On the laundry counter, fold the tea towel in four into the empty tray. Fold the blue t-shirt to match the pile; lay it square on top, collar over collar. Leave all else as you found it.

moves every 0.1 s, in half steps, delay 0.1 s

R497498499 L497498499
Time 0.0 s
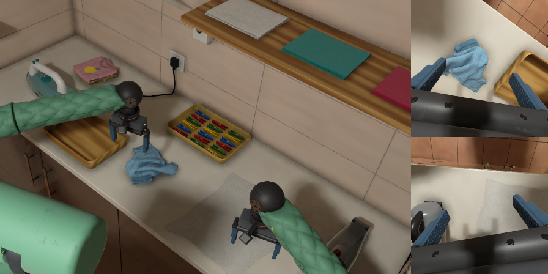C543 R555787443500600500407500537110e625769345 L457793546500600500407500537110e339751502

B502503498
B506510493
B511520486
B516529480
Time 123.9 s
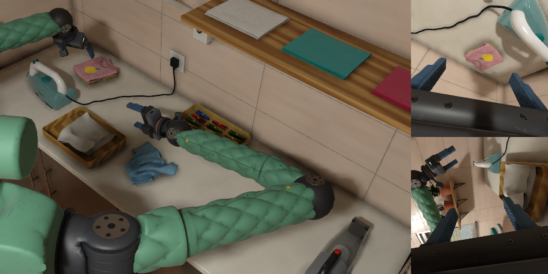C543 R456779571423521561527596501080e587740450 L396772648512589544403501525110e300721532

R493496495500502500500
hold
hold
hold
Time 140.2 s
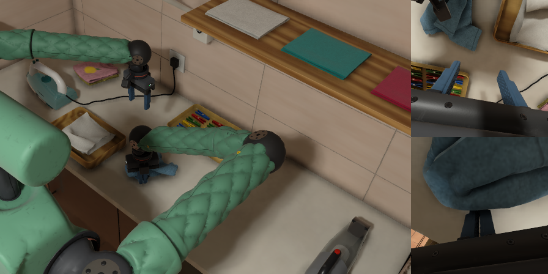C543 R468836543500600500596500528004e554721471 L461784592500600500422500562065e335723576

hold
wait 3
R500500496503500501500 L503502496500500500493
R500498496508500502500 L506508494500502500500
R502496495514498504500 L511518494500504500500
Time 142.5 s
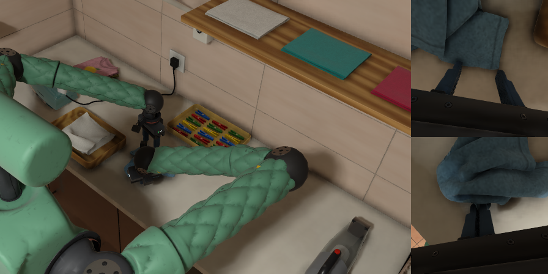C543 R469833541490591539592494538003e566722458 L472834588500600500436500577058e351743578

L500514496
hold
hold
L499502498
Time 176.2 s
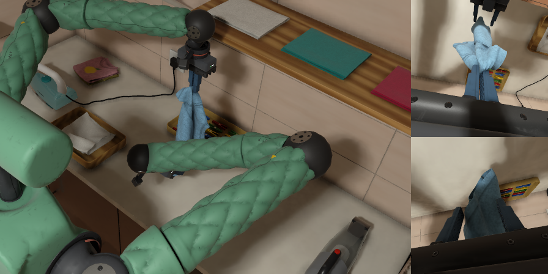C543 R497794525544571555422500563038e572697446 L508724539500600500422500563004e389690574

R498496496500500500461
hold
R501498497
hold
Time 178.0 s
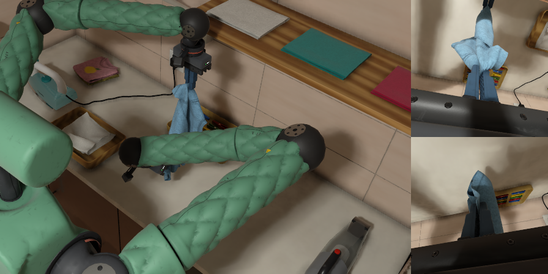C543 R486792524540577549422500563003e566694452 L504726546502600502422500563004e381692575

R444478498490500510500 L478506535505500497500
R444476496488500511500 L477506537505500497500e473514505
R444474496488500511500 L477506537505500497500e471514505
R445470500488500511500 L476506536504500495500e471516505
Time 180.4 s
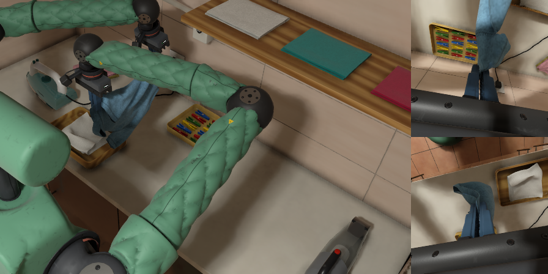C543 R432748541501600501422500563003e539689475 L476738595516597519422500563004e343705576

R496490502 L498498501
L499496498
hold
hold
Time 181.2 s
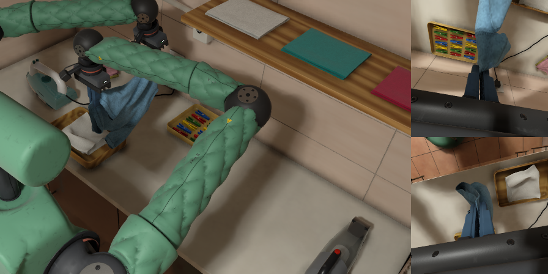C543 R431747542500600500422500563003e539689475 L475738596516597520422500563004e342705576

hold
hold
hold
hold
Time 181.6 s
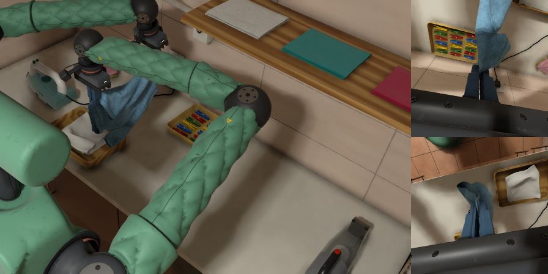C543 R431747542500600500422500563003e539689475 L475738596516597520422500563004e342705576

hold
hold
hold
hold
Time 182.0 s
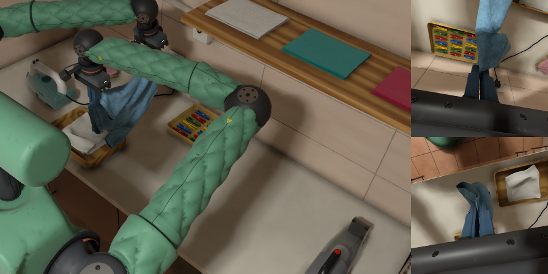C543 R431747542500600500422500563003e539689475 L475738596516597520422500563004e342705576

hold
R500502496 L502496495
R502508495502500499500
R506520494506500494500 L502494492
R509530495510500493500 L502492487
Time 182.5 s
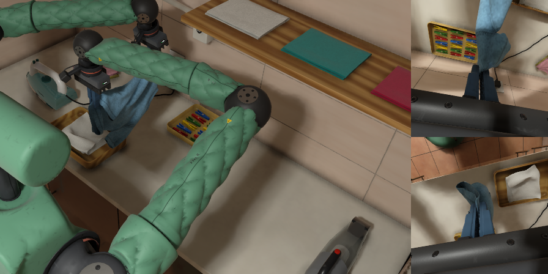C543 R432749542501600501422500563003e539689475 L475738596516597520422500563004e343705576

R512542496511500492500 L503490485
R514550497513500491500 L505490484
R519558497516500487500 L506490481
R520558498517500486500 L506490478
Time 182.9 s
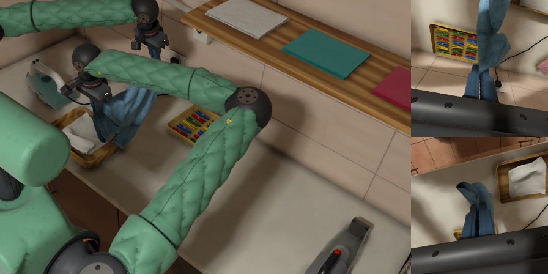C543 R434759542508599510422500563003e540690475 L476737593516597520422500563004e343705576

R522560502517500486500 L506490478
R524558503517500486500 L505490479
R529560507519500485500e497510506 L506488478
R534556513519500485500e497510506 L506488478
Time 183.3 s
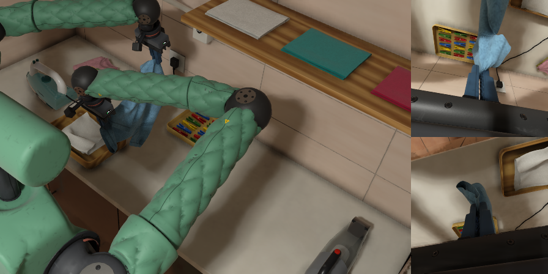C543 R440773543519595523422500563003e539691476 L477735589516597520422500563004e345704576

R538554520517500486500e498516508 L506488478
R540550524517500486500 L505490479
R543546525519500485500 L505488479
R544542526519500485500 L505488479
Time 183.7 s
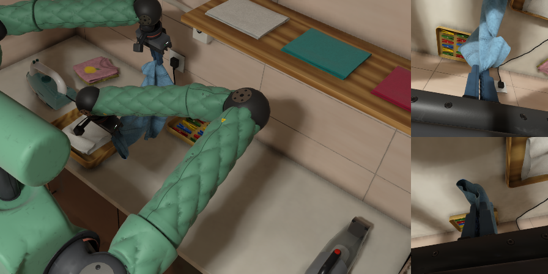C543 R448786548529589536422501563003e538693477 L478734585516597520422500563004e346703576

R545536528517500486500 L506488478
R547532529517500486500 L506488478
R547528532518500488500 L506488478
R544522531517500489500 L505490479
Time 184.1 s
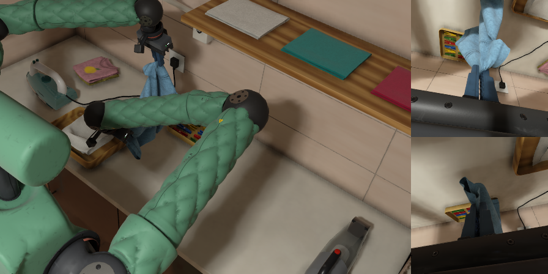C543 R459794555538580547422500563003e538695478 L480732582516597520422500563004e348701576

R537514526515500490500 L505492484
R531510520511500492500 L502492487
R520506512506500494500 L501494490e507498501
R513502507504500495500 L501494493
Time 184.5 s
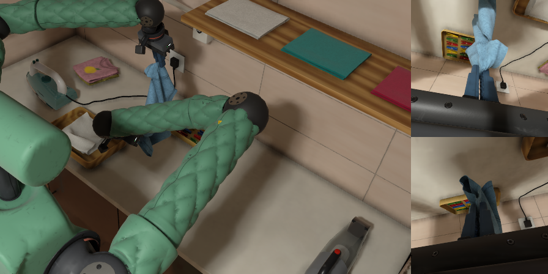C543 R466798561543572554422500563003e539696478 L480731579516597520422500563004e348700576

L501494493
hold
hold
hold
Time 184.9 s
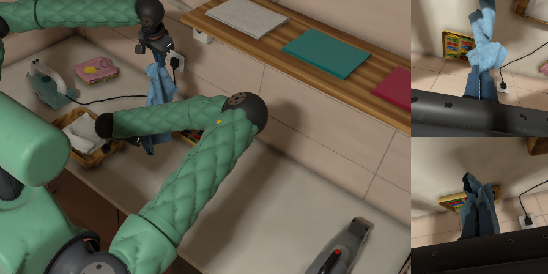C543 R467799562545571555422500563003e538696478 L480730579516597520422500563004e348700576

hold
R501498497500500500540
R501496497500500500540
R500496496500500500540
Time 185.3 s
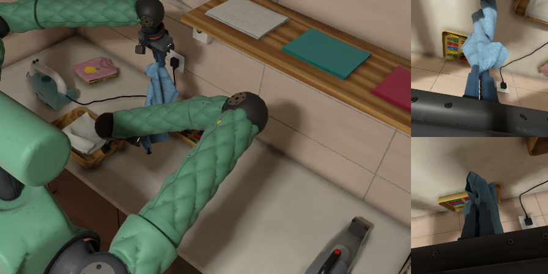C543 R467799562544571555422500563003e538696478 L481731579516597520422500563004e348700576

R500496496500500500539
hold
hold
hold
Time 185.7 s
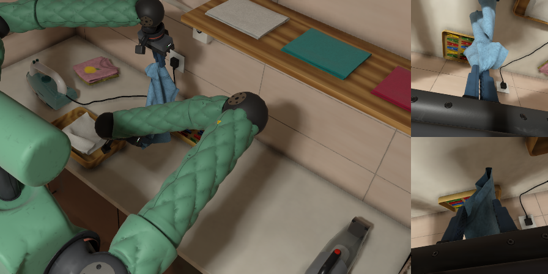C543 R467799562544571555422501563045e538696478 L480731579516597520422500563004e348700576

hold
hold
R495490491
R491484487
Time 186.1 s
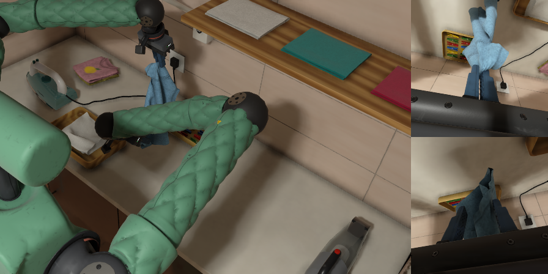C543 R467798562544571555422501563045e538696478 L481731579516597520422500563004e348700576

R488478482
R487474480
R488476482
R490482485
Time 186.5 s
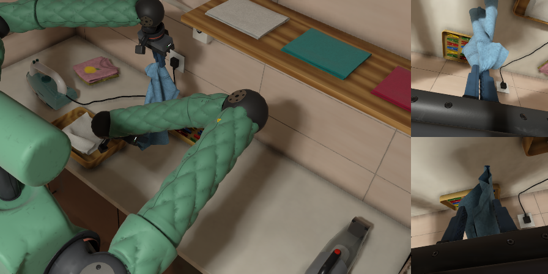C543 R465794559544571555422500562045e538693478 L480730579516597520422500563004e348700576

R494488489
hold
hold
hold
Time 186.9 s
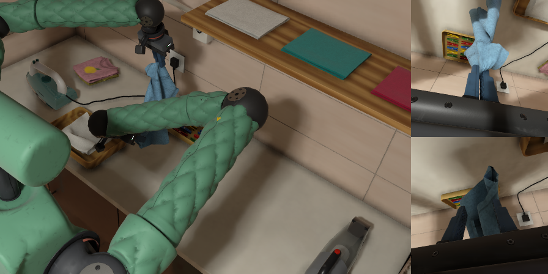C543 R464792558544571555422501563045e538692478 L481731579516597520422500563004e348700576

hold
hold
hold
hold
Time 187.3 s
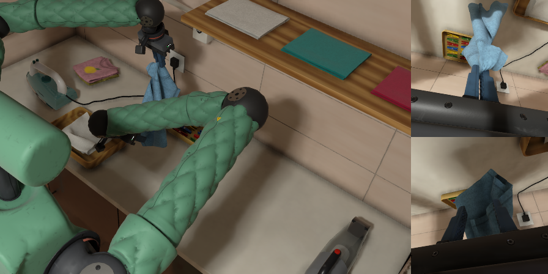C543 R464792558544571555422501563045e538692478 L481731579516597520422500563004e348700576

hold
hold
hold
hold
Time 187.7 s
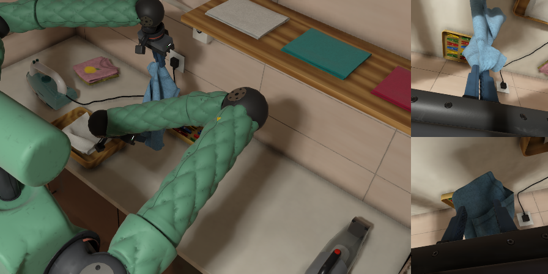C543 R464792558544571555422501563045e538692478 L480731579516597520422500563004e348700576

hold
hold
hold
hold
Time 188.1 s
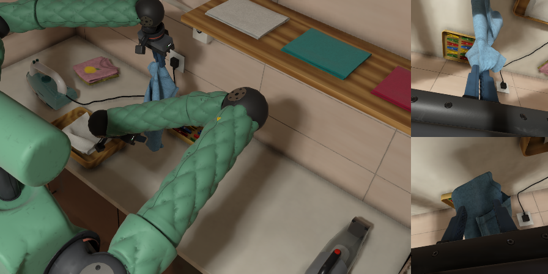C543 R464792558544571555422501563045e538692478 L480731579516597520422500563004e348700576

hold
hold
hold
hold
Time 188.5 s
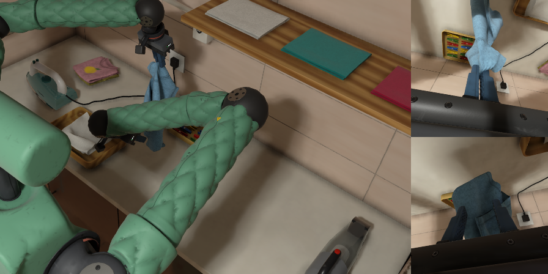C543 R464792558544571555422501563045e538692478 L481731579516597520422500563004e348700576

hold
hold
hold
hold
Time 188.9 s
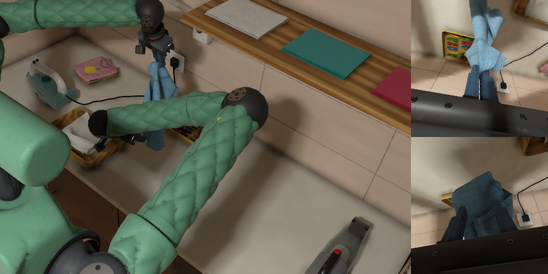C543 R464792558544571555422501563045e538692478 L481731579516597520422500563004e348700576

hold
hold
hold
hold
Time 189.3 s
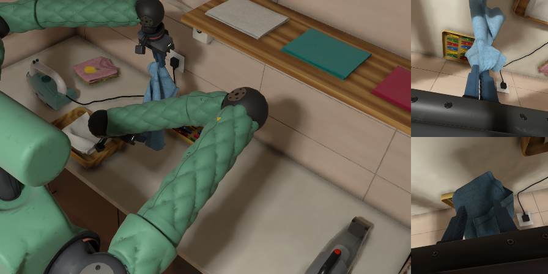C543 R464792558544571555422501563045e538692478 L481731579516597520422500563004e348700576

hold
hold
hold
hold
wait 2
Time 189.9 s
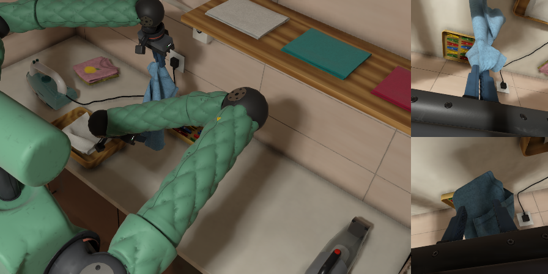C543 R464792558544571555422501563045e538692478 L480731579516597520422500563004e348700576

hold
hold
hold
hold
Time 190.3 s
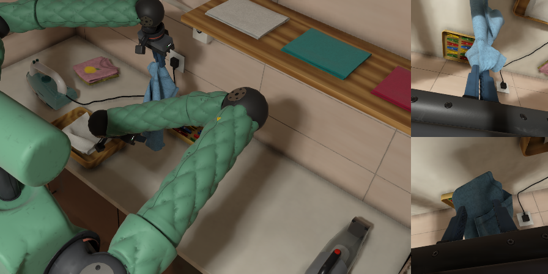C543 R464792558544571555422501563045e538692478 L480731579516597520422500563004e348700576

hold
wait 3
R498496496
R497496495 L500496496501504502500
R496494493502500499500 L498496496501506502500
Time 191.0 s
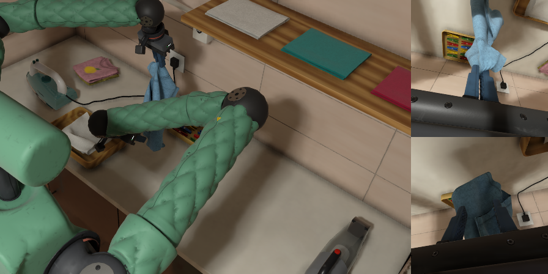C543 R463792557544571555422501563045e537692478 L480731579516597520423500563004e348700576

R495494491 L498494496501508502500
R494494489502500499500 L498494496501510502500
R493492488504502498500 L498492496501512502500
R493492488 L497492495502514504500
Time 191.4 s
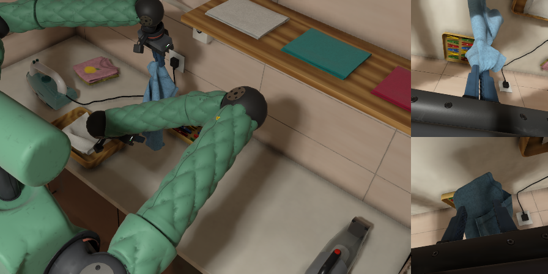C543 R462792556545570556422500563045e536691478 L480730579516597519427498569004e348700576

R492492486504500498500 L495492496500516504500
R491492484504500498500 L496492497500518504500
R490490485504500498500 L496492497502520504500
R487490484504500495500 L495492496503522505500
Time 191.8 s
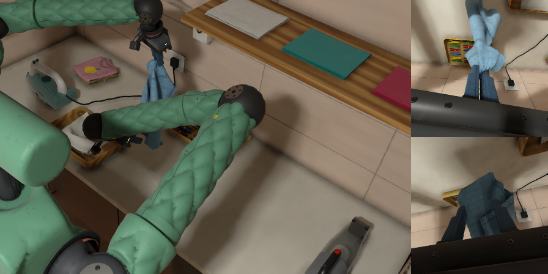C543 R460791554546568557422500563045e535690479 L479729579516597518437496577004e347700576

R486490483504500495500 L494492497501526506500
R485490481505500497500 L494490497501528506500
R488490482505500497500 L494490497501528506500e503502501
R487488480504500495500 L494490497502530508500e503500501
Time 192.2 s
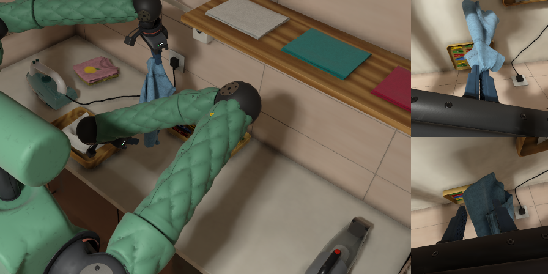C543 R457789550548564560422500563045e532689480 L478728579515598516454493588004e347700576

R488488482506500494500 L494490497502532508500e505504502
R487488484506500494500 L493488495502532508500e504506503
R487488484504500495500 L492490498502532508500e508506502
R488488486507500496500 L492490498502532508500e508506502
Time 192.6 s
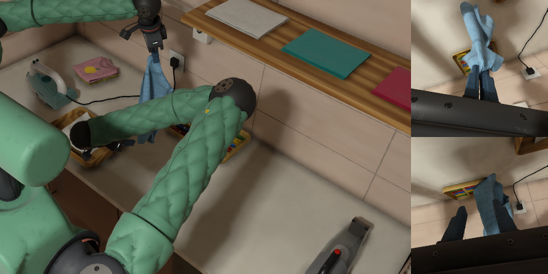C543 R454787547550560562422500563045e528687482 L476726579513598513477490597004e346700576

R491490487507500496500 L492490498502534508500e505504502
R493490490506500494500 L494488497501534506500
R493490492506500494500 L494490497501534506500
R494490494504500495500 L492490498502532508500
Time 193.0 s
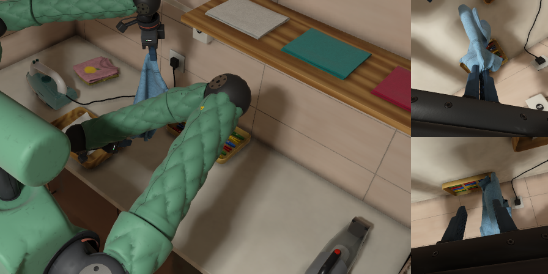C543 R452785546552555565422500563045e525686483 L474725579511599511503488599004e346700576

R498490496506500494500 L493488499502534508500
R497490499507500496500 L495490498500532504500
R496490500507500496500 L494490497500534504500
R495490498506500494500 L494490497500534504500
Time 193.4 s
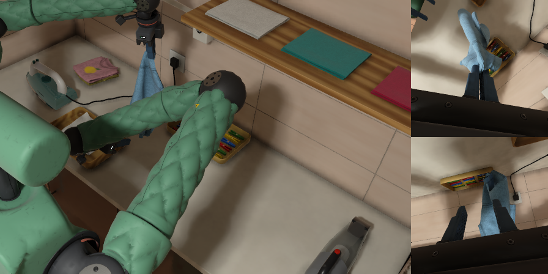C543 R451784546554551567422500563045e522684484 L472724580509599510528488595004e346700576

R493490499506500494500 L494490497500534504500e501506502
R492490502506500494500 L492488498500534504500e503502501
R493490504506500494500 L492488498500534504500e503502501
R493490504507500496500 L494490497500532504500
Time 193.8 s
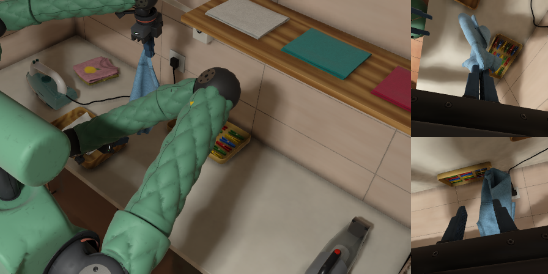C543 R450782547556545569422501563045e518683486 L471722580508599507553490584004e345700575

L496492497501518502500
hold
hold
hold
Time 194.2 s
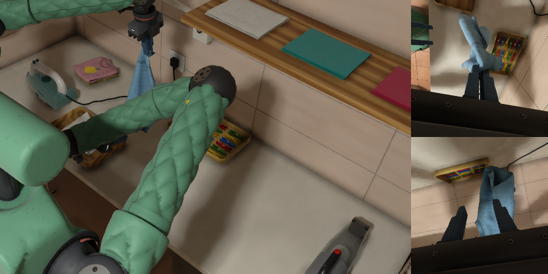C543 R449781547557543570422500563045e517683486 L470721580507600507562490578004e345700575

hold
R495494498503500496500 L498492496501516502500
R492492502506500494500 L494490497500530504500
R491492505506500494500 L492490498500534504500
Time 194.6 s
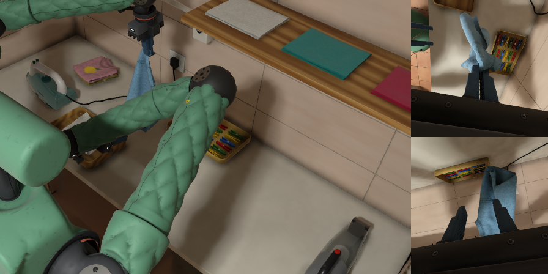C543 R449781548557541571422500563045e515683487 L470721580507600506568491572004e345700576

R491492505506500494500 L494490501500534504500
R491492505507500496500 L495488503500534504500
R493494504507500496500 L496488505499532503500
R496496505506500494500 L498488505501532502500e503500501
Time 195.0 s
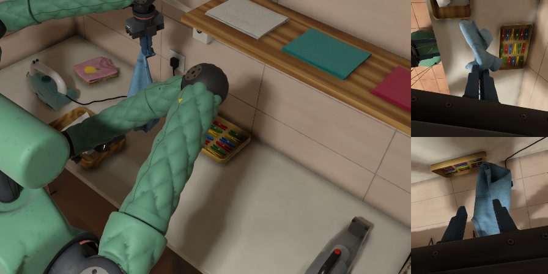C543 R447779549559535573422500563045e511683488 L468721579504600504585494552004e346702576

R503500501498500501500 L503500501500492500500e505504502
hold
hold
hold
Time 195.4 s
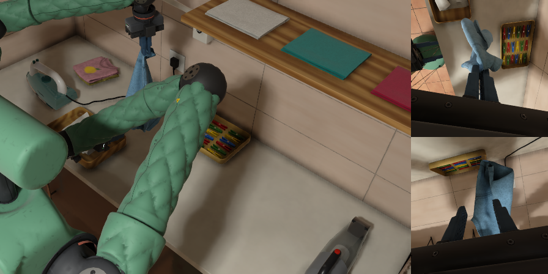C543 R447779549559535573422500563045e511683488 L468721579504600504585495552004e347702576

L501498502
hold
hold
hold
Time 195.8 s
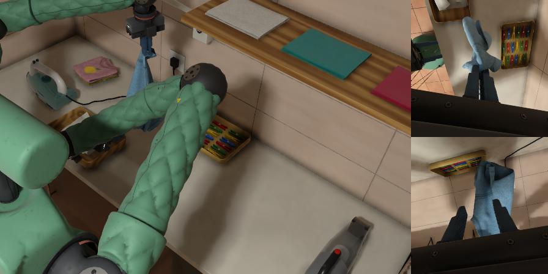C543 R447780549559535573422500563045e512683488 L469721580503600504585495552004e347702576

hold
hold
hold
hold
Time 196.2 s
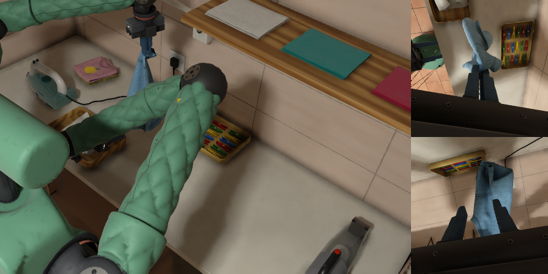C543 R447780549559535573422500563045e511683488 L469721580504600504585495552004e347702576

hold
hold
hold
hold
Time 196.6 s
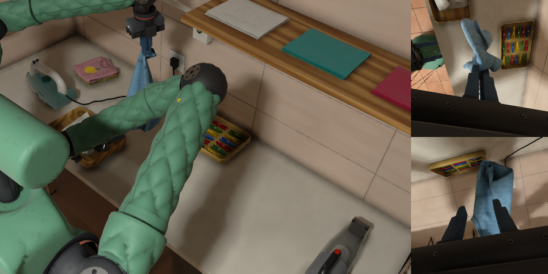C543 R447780549559535573422500563045e511683488 L469721580504600504585495552004e347702576

hold
hold
hold
hold
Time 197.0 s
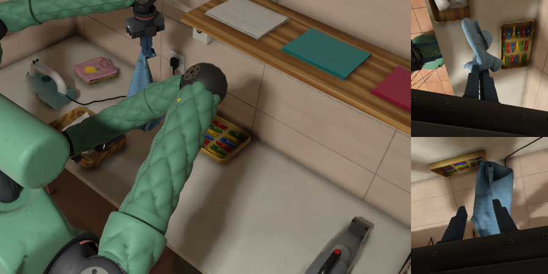C543 R447780549559535573422500563045e511683488 L469721580503600504585495552004e346702576

hold
hold
R500498496 L499498498
R500502491 L501504497500498500500
R498506488499500503500 L502514495500496500500
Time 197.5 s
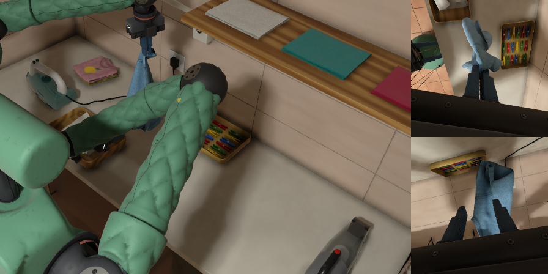C543 R447780549559535573422500563045e511683488 L469722580503600504585495553004e346702576

R497508481 L503520489
R497510474496500502500 L505526484502496499500
R499512469496500502500 L507532480502494499500
R501516468497500504500 L511536478500494500500
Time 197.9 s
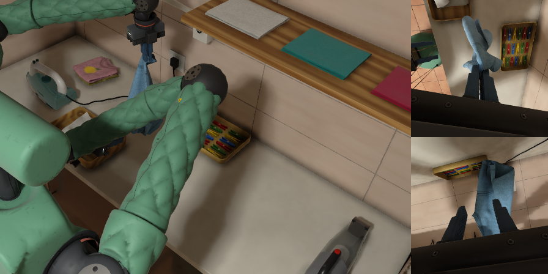C543 R446783545558538572422500563045e512685489 L469729578504600505583494556004e346705577

R504520466497500504500 L514534476498494501500
R510520465495500503500 L517524468498504501500e516512505
R518520461495502503500 L519514456498514501500e522504504
R527520453497502504500 L523506437499522503500
